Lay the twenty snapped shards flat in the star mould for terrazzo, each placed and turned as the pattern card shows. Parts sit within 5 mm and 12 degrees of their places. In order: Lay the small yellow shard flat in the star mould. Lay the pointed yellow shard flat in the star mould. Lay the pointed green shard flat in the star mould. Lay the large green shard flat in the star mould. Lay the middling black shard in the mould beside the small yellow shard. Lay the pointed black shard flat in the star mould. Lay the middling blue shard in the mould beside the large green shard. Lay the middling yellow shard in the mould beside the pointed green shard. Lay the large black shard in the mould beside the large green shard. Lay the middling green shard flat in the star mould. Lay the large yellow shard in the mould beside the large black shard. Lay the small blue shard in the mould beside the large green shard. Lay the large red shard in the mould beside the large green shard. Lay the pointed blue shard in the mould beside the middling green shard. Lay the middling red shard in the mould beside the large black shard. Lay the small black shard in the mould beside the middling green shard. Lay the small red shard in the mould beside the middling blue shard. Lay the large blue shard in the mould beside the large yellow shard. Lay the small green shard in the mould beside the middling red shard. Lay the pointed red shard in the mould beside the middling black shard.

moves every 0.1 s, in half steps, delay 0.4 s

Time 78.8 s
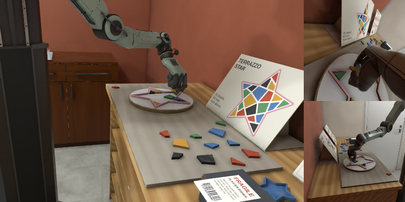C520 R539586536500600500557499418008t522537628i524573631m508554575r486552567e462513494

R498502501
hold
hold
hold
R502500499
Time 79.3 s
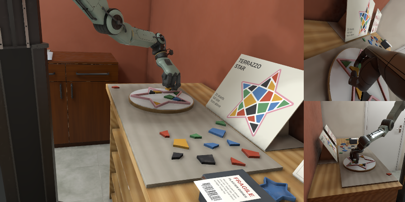C520 R534588543500600500557500418008t522537628i524573631m508554575r486552567e461508501

hold
R502504499
R502510499
R502512499
R500512500
R500510500
R500506500t501504499i501496498
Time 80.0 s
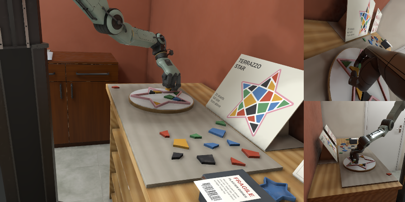C520 R534588543499600500557500418008t522537628i524573631m508554575r486552567e461507501

Rt500501500i500499500
Rt500499500i500501500
hold
Rt500498500i500502500
Rt500497500i500504500m500499506r500498505
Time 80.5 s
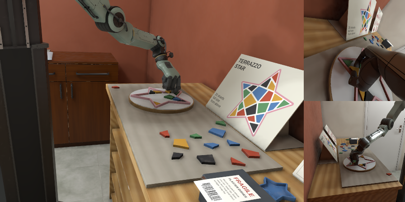C520 R534591543500600500557500418008t522537629i524573631m508554575r486552567e462505503

Rt500499500m500498509r501497508
Rm500499510r501497508
Ri500501499m500500507r500499506
R500496500m500500505r500499504
R500492500m500500503r500500503
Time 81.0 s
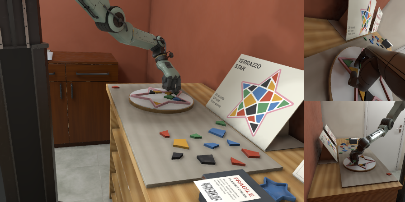C520 R534591543500600500557500418011t522535629i524575631m508554577r486552568e462506503

R500486497
R501480492t500498500i499502500r500500501
R503478473500504500500t500494501i499505500
R506478454500506500500t500491500i499508500
R506484431500506500500t500493500i499507500
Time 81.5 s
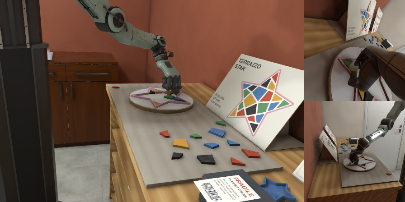C520 R534590543500600500557500418011t522535629i524578630m508552589r486548579e462506502

R507488415500508500500
R511494397500512500500
R514498380499514498500
R514500370499514498500
R515500369498512501500
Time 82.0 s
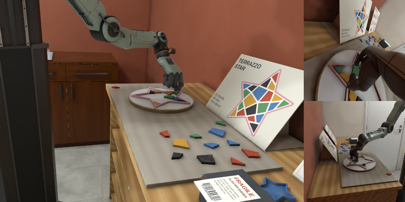C520 R535585533500600500554500416023t522527629i522586630m508552589r487548580e458516493

R515502369498514501500
R513502369497514500500
R513500369497514500500
R515500369497514500500
R515500369499514498500
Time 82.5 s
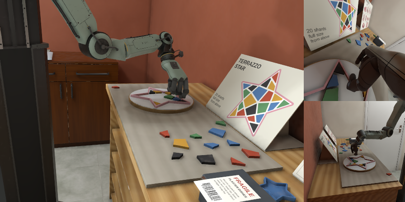C520 R538584501500600501544501410025t522526629i522587630m508552589r487548580e453529473

R514502370500514500500
R514502370498514501500
R517500371497514500500
R514504370497514500500
R514510370497512500500
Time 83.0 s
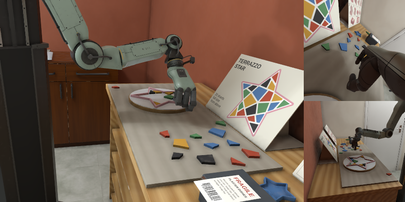C520 R541584465500600501532501405025t522526629i522587630m508552589r487548580e449535457

R513514373497512500500
R515516379499514498500
R513520396499512498500
R511520420496508498500
R508518450496504498500
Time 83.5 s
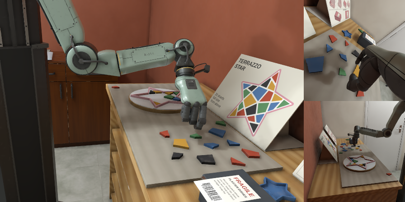C520 R544585429499600501520501402025t522526629i522587630m508552589r487548580e450536446

R504516475499502498500
R501512492
R502506499
hold
hold
